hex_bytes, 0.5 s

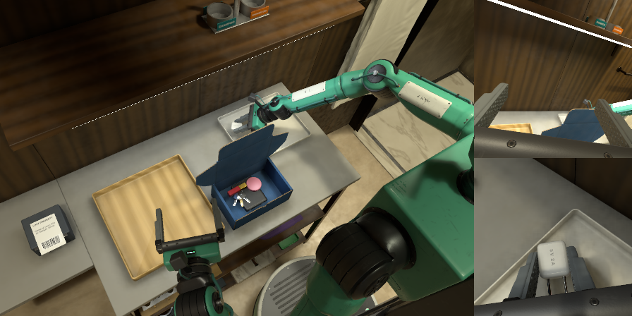R 109 1241 892, -70 71 7, 10 0 100, 35. L -41 790 337, -17 7 98, 98 -13 18, 110. Base. Camera 1286, 7 85 51, 100 -9 0

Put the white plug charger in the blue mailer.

6428413BF6AE80994ABC88028077FF800800800000800800800
